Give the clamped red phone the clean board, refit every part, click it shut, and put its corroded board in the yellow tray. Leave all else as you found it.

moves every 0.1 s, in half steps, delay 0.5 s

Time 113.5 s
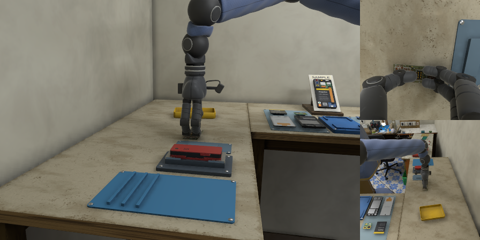C513 R510565468500600500477500403011t500482658i515516660m485515660e599444523

R502494499
R502486499
R502474499500492500500e507486496
R504464503500484500500
R504458513501474502500
R504456527500466500500
R504464540500462500500
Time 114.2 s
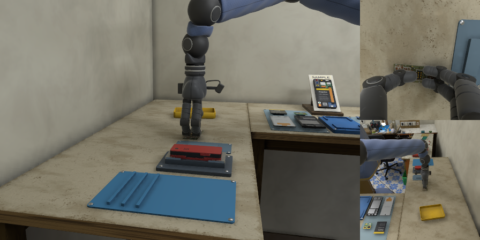C513 R510565468500600500477500403011t500482659i515516660m485515660e599444523

R505470551500462500500e529488508
R509480558502462499500
R508484561502462499500
R508492563502462499500
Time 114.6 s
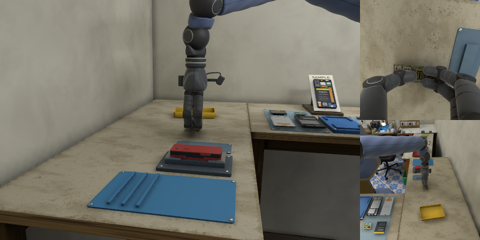C513 R511558470500600500488500401011t500482659i515516660m485515660e602441523

R508494561500462500500e524502513
R508496561501462502500e524502513
R508496561501462502500e521504512
R509498560502462499500e518504509
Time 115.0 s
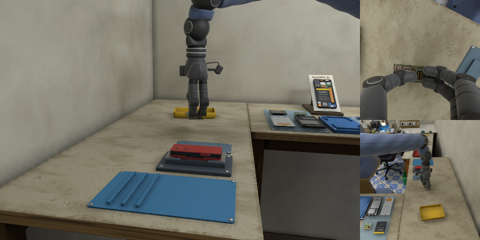C513 R512552480500600499517499401011t500482659i515516660m485515660e609438525

R508496563502462499500e517502507
R508496561503462501500
R508498561501462502500
R508498561500462500500
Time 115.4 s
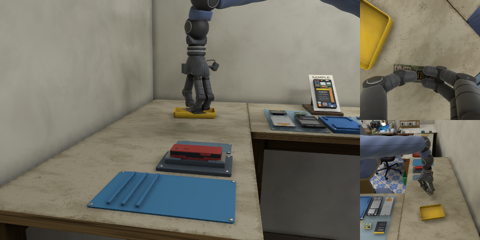C513 R513551495500600499544499410011t500482659i515516660m485515660e615438528

R508498561502462499500
R507496559503462501500e511520513
R508498556501462502500e511526517
R508500552501462502500
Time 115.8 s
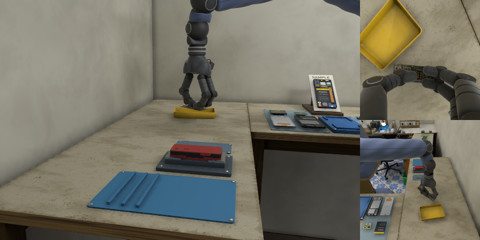C513 R514552509500600499568499427011t500482659i515516660m485515660e619438530

R505500547503462501500
R504504536502462499500
R503504530502462499500
R503506521501470502500
